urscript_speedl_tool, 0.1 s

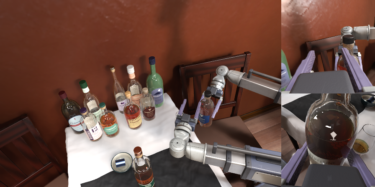R 235 805 677, -50 52 -70, -82 0 58, 71. L 151 672 630, 40 -4 91, 91 0 -40, 56. Camera 922, -9 67 73, 99 13 0

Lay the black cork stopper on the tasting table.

speedl(in_tool([0.000, 0.000, 0.000, 0.00, 0.00, 0.00]), a=5) # right
rq_move(60) # right
speedl(in_tool([0.030, 0.116, 0.100, -0.53, 0.14, -0.06]), a=5) # left
rq_move(77) # left
